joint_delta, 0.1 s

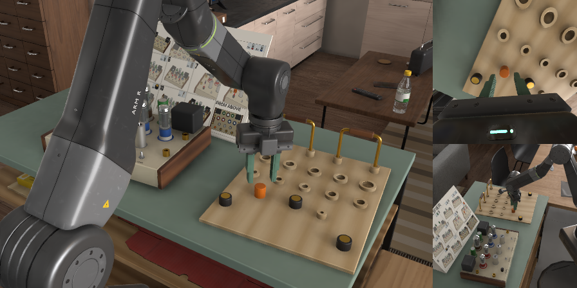R joints -54 41 88 0 51 -39, 401 363 62, 0 0 -100, 100 6 0, 40. Torso joints 432. Base. Camera 233 -451 610, 7 87 -49, 100 -8 1

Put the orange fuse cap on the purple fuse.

R501504504502487493500 B500500500
